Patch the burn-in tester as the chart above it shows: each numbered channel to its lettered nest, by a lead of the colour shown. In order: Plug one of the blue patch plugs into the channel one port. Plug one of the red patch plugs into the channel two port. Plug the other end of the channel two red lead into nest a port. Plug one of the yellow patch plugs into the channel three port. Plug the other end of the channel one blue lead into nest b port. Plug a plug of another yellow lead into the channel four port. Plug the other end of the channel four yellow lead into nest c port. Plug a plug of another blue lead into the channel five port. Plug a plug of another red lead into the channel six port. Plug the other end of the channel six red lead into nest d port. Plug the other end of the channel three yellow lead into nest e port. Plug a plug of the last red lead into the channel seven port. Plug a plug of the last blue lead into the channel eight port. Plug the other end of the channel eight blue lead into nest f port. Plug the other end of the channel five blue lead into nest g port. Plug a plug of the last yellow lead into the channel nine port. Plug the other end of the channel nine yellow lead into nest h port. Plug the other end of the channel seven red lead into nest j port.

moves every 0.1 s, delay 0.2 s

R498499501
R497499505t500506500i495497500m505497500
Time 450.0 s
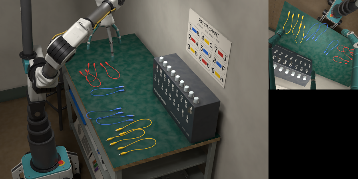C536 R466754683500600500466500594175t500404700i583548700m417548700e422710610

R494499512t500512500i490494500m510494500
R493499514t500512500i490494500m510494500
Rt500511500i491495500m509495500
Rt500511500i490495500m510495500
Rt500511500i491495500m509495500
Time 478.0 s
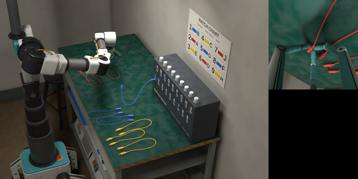C536 R452870833487591540413509451008t500485698i504505696m491506700e452796714

Rt500520494i483487492m522486489
Rt500519494
Rm522486489
hold
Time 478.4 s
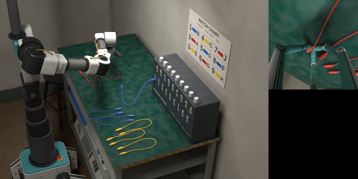C536 R453870834487591540413509451005t500487697i502505696m493505698e452796714

hold
R496502499
R496490498
R497471494498503501500
R500452487499506500500
R505443469500511499500t500513496i491491496m514491493e528477464
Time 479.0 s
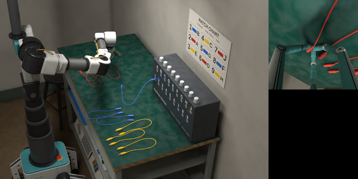C536 R452868833486591539413508451004t500487698i502505696m494505698e453795713

R510450451500515499500e531483448
R514458437500518499500
R514464430500519498500t500515495i487490494m516489492
R515467428500520498500t500517494i485488492m518487490
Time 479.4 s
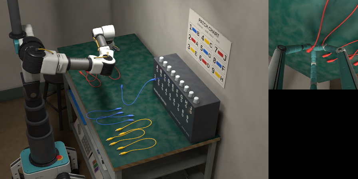C536 R455852821493591541407509464005t500487698i503505696m494505698e462790699

R515469427500520498500t500519493i483487491m521486489
R515470428499520498500
R515469428499520498500
R515469428499520498500
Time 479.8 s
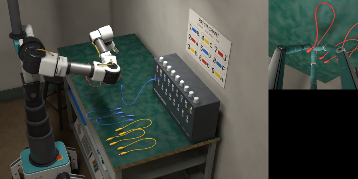C536 R462841795506591541401512488004t500487698i502505696m494505698e468788677

R515470428499520498500
R515470429498520498500
R515470429498520498500
R515469429498520498500
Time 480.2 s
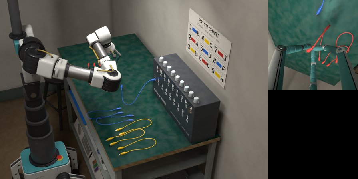C536 R467833775516591539401514507004t500487698i502505696m494505698e469784657

R515470429498520498500
R516469429498520498500
R516470429498520498500
R516469430498520498500
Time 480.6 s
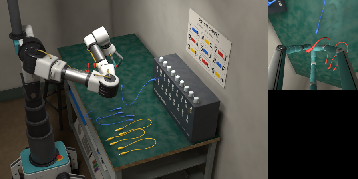C536 R473823752526591533406516529004t500487698i502505696m494505698e466779639

R516470430498521498500
R519475432497522498500
R524484438497524498500t500517494i485489493m518488491e479484457
R532507460497524498500t500513496i490492496m513491494
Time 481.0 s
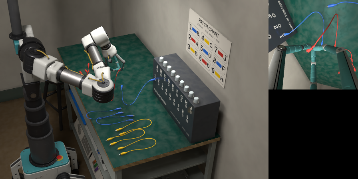C536 R480814729534591525415518549004t500487698i502505696m494505698e460772623

R538532485497524498500
R542552506497523498500i490491495
R544560518497521498500
R547558523497519498500t500515494i487490493m516489492
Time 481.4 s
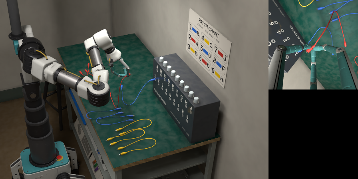C536 R492820719540591513430521569005t500487698i503505697m494505699e459774621

R550552525498517498500t500517494i485488492m518487491
R556541526498513498500t500519493i483487491m521486489
R558529526499509498500e511510538
R552516523
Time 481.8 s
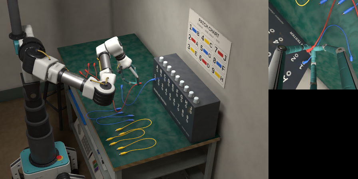C536 R508838725543590502445524580005t500488698i502505696m494505698e463783634

R541507518
R526502511
R513499506t500516494i487489493m517488491
Rt500513496i490491495m513490494
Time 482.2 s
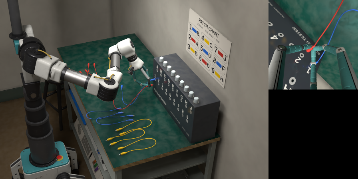C536 R522842731543590500449525582004t500488698i502505696m494505698e466784643

hold
hold
Rm514491493
Rt500516495i487490494m517489492
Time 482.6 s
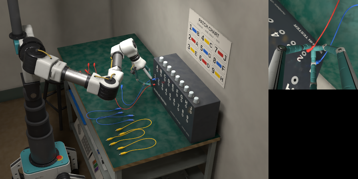C536 R524842732544590500449525582005t500487698i502505696m493505699e466784644

R501499501t500517493i485488492m519488490
R503499502t500518493m519487490
R505499503500499500500
R506499504
R506498504499499501500
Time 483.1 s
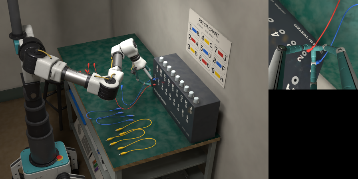C536 R525842732544590500449525582005t500488698i502506696m493505699e466784644

R506498504
R506498503500499500500
R506499502502499500500
R505498501504500501500
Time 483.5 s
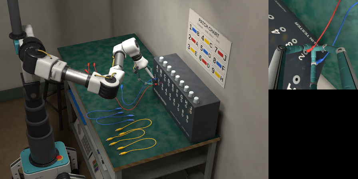C536 R527842733543590500448525581005t500488698i502506696m493505699e467783646

R505498500506500502500t500518493i484486491m521486489
R505498501508500503500t500521492i481484489m524484487
R506498500509500503500t500523490i477483487m527482485
R506498500510500504500t500524490i476482486m528481484
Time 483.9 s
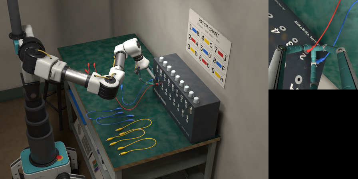C536 R528842733541591505447520582004t500488698i502506696m494506698e466784644

R506498499511500504500
R506497499511500504500
R506497499511500503500
R507498499511500503500
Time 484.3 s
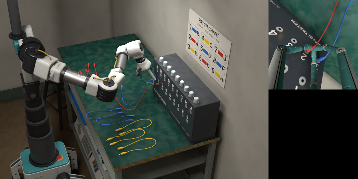C536 R529842733537592515446508584004t500489697i502506696m495506698e465784639

R507498500511500503500
R507498500511500503500
R508497500511500503500
R508498500511500503500
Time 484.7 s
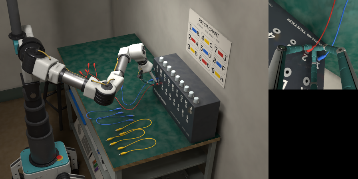C536 R529842733533591525446496584004t500490697i503507696m495506698e463785635

R508498500511500503500
R508498500510500503500m527480483
R509498500510500503500
R509498500510501503500
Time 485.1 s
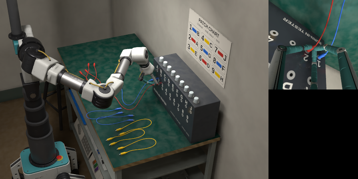C536 R529842733529589535446485583004t500490697i503507697m496507698e461786630

R509498501509501502500
R499499502497500499500
hold
hold
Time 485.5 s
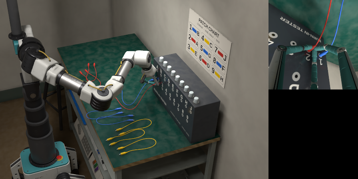C536 R531842733526587541448477582004t500490697i504507697m496507698e460787628

hold
hold
Rm528482484
Rt500512496i487490494m514491493
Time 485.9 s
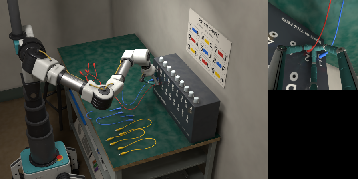C536 R530842733527589537447482583003t500489697i503506696m495506698e460786629

R497499501t500501500i500500501m501500500
Rt500499500i501500500m499500500
Rt500499500i501501500m499501500
Rt500499499i502501499m499501499
R498499500t500499499i503501500m499501499
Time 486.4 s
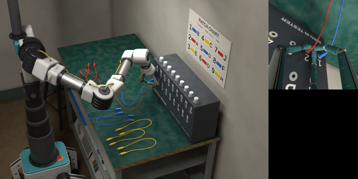C536 R530842733527589537447482583008t500486698i504507697m493507699e460786629

R498499500t500494500i509503501m492504500
Rt500491502i510503502m491503501
Rt500494502i509502502m492502501
R497494500t500499502
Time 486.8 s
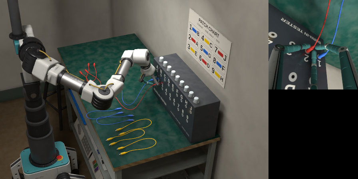C536 R529842733527589537447482583022t500480698i512510698m486510699e460787629

R493486498500499499500t500502501
R483478495500496499500t500502500i501500501
R468473489499492499500i501500501
R455475486498485499500
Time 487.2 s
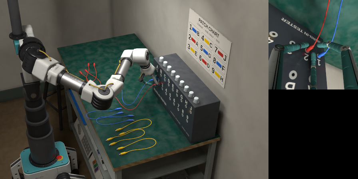C536 R528839733527589537446482582027t500479700i517510699m483510699e460785628

R445483489497476498500
R444495496496468498500
R448507505495463497500
R453515511495461496500
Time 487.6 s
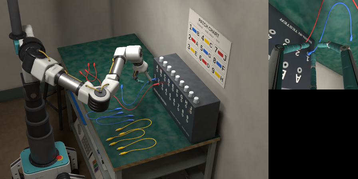C536 R513833729521589540429486569027t500480699i517510700m483510699e456782619

R456519515496460496500
R457521517497460495500e501503503
R457521517498459495500
R458521517498459494500
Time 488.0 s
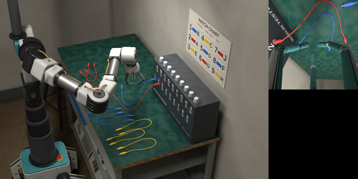C536 R498839733507591542406492534027t500480699i517510700m483510699e456783619

R458521517499459494500
R458522517500460494500
R456522518501460494500
R456526517501463494500
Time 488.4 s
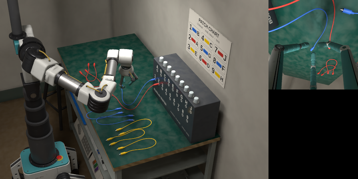C536 R484846738495591541400499490027t500480699i517510700m483510699e457785622

R455531516501467495500
R459533513501476496500
R467531509501485498500
R477523505
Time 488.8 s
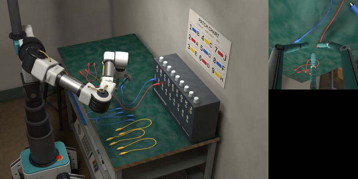C536 R470856743485591538411504455027t500480699i517510700m483510699e458790626

R487514503
hold
hold
hold
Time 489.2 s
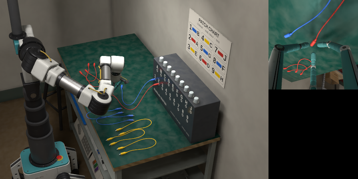C536 R464862744483591538414505449027t500480699i517510700m483510699e457793627

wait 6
R499508501500501498500
R499516502
R498521502500501498500
R498520502
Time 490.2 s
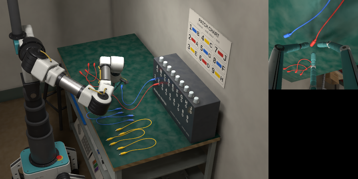C536 R464863744484591538414506450027t500480699i517510700m483510699e456794627

R498515501501501499500
R499510501
Ri505501501
R498506501i508502503
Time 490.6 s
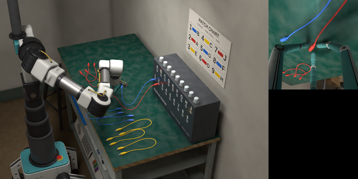C536 R464868745486591538413508451024t500480699i512509697m483510699e455797627

Ri511503504
Ri513504505
Ri515504506
Ri516505506
Rt500502500i510502505m501499500
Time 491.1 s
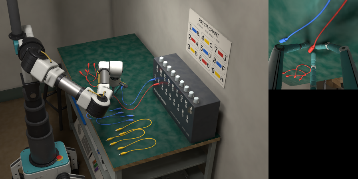C536 R464869744486591539413508451022t500480699i510508696m483510699e455797627

R497506501t500505500i504500504m503498500
R496508502i503500503
R496511502t500504500i503500503m503498500
R496513502t500504501i503500504m503498501
R496514501t500504501i508502504m503498501
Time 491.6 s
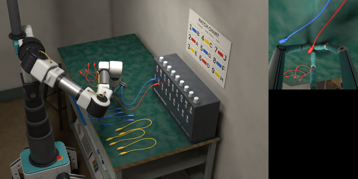C536 R465869745487591539413508451014t500485699i506506696m486508699e455797627

Rt500498500m504498500
Rt500502499i503498502m505497498
Rt500510497i493493498m514491494
Rt500518494i485489494m522487489
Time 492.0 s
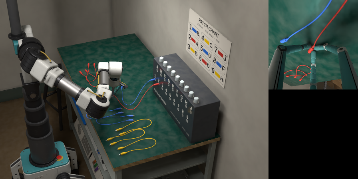C536 R465870745488591540413510451009t500486698i504505696m490507699e455798627

Rt500520494i483487492m523486489
Rt500519494
hold
hold
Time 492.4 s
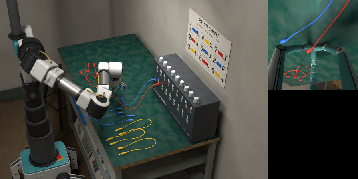C536 R465870745488591540413510451005t500488697i502505695m493506698e455798627

R495502499
R495491499498501502500e503491498
R497472498498507501500
R502453497499513500500m520487490
R511441494500524498500t500513496i492491496m512491494
R520442490500532497500
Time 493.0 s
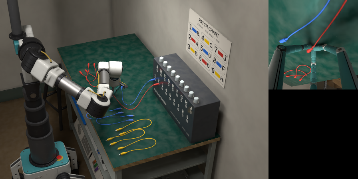C536 R465866745488591539412508454004t500488698i502505696m494505698e456795626

R527448487500538496500
R531453486500540495500
R533456486499542495500t500516495i488490494m515490493
R534458487499542495500t500515495i490490495m513490493
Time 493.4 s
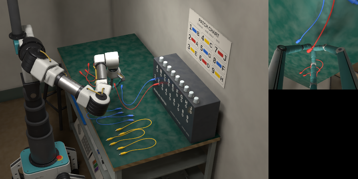C536 R472849742505591540402512486005t500487698i502505696m493505698e455789622

R535458488498542495500t500516494i487489493m516489492
R535458489498542495500t500514495i490490495m513490494
R536458489497543495500t500513496i491491496
R537459490497543496500m512491495
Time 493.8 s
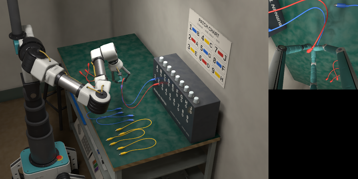C536 R485836737526591532406517530005t500488698i502505696m493506698e458786625

R543464495496541496500m512491494
R551471501496538497500
R557484510496530497500
R558495517497522498500
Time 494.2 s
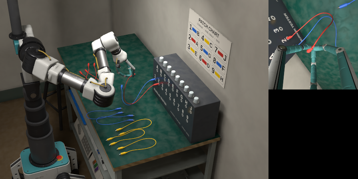C536 R501823732542590511433522571005t500487698i502505696m493506698e464783637

R550501518t500515495i490490495m513490494
R539502515500507499500t500517494i487489493m516489492
R524501510t500519493i485487492m518487491
R511500505500501499500t500516494i487488493m516489492
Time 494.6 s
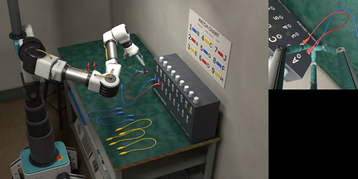C536 R517822736543590500448525582005t500488698i502505696m493506698e468781650

Rt500513495i491491495m512491494
hold
hold
hold
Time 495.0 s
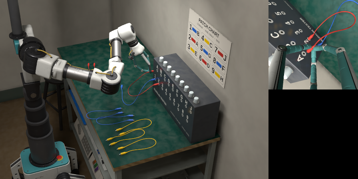C536 R521822738544590500449525582005t500488698i502505696m493506698e469781652

hold
Rt500515495i490490495m514490494
R501499501t500518493i486487492m517488491
R503499502501501500500m518488491
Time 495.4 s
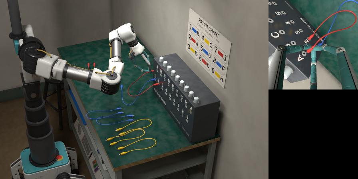C536 R521822738544590500449525582005t500488698i502505696m493506698e469781652

R505499502502502500500
R506499503
R506499502501502500500
R506499503
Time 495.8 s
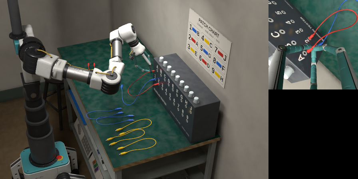C536 R523822738544590500451524584005t500488698i502505696m493506698e469781652

R506498504501501500500
R506498503502501500500
R505498502504500501500
R505498501506500502500t500519492i484486491m519487490
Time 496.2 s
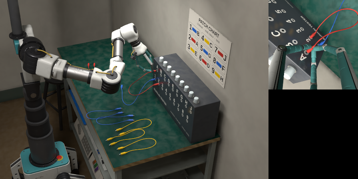C536 R525822739544590501451523584004t500488698i502505696m494506698e469781653

R505498501508500503500t500522491i481484489m522485488
R506498500510500503500t500524490i478482487m525483486
R506498500510500504500t500525490i476480486m526481485
R506498500511500504500e496502482
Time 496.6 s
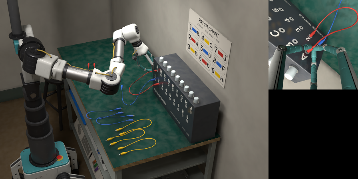C536 R526822739540591508451514586004t500489697i502506696m494506698e468781651

R506498500511500504500i477481486
R506498499511500503500
R506498500511500503500
R507498500511500503500
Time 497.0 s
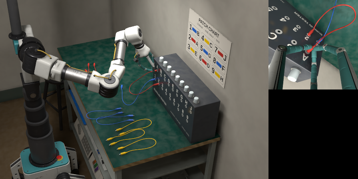C536 R527822739536592517451503587004t500489697i503506696m495506698e467782646

R507498500511500503500
R507499500511500503500
R508499500511500503500
R506499500511500504500
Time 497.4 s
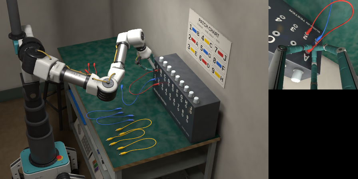C536 R528822739533590528451491587004t500489697i503506696m495506698e465784641

R505498500510500503500
R506499500510500503500
R506498501509500503500i475481486m523481486
R506498501509500502500
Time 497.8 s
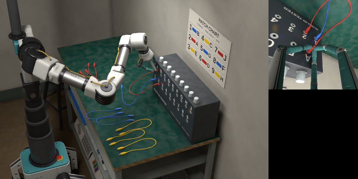C536 R528822739528588538452479585004t500489697i504506696m496506698e463786637

R507498501508500502500
hold
hold
Rt500523491m525481485
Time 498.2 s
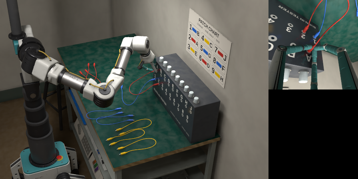C536 R528822739526586544452472583004t500490697i504506697m496507698e462787634

R500500501500500500500
R500499503498500499500
R500499503
hold
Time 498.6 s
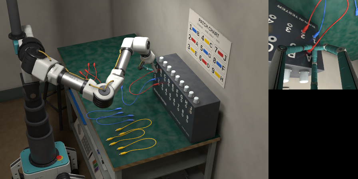C536 R528822739525586544452471583004t500490697i504506697m496507698e462787634

R500499503500500499500
hold
Rt500522491i475483486m524482485
R499498503499500498500t500511496i488491494m512491494
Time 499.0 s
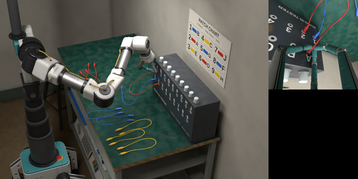C536 R528822739526586543452472583004t500490697i504506697m496506698e462787634

R497498502t500499500i500500501m500500501
R496498501i501500500m499500500
R496499501t500499500i502501500m499501500
Rt500499500m499501499
Rt500498500i503501500m498501499
